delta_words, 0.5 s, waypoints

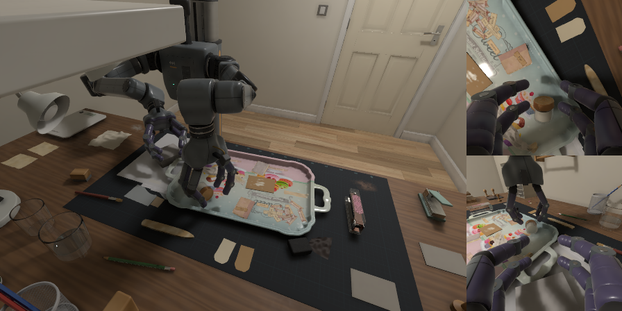R -197 428 604, 41 37 -83, -90 0 -44, 50, tips 22 -35 176, 22 34 176, -22 34 176, -22 -34 176. L -52 452 444, 8 99 -10, -77 0 -64, 54, tips 22 37 176, 22 -37 176, -22 -37 176, -22 36 176. Camera 506, 2 59 81, 100 -3 0

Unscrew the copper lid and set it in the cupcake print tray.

R away 1 close 1t500500499i500500500m500500500r500499500 L down 18 tipaway 0 open 1t500500500i500500500m500500499r500500500
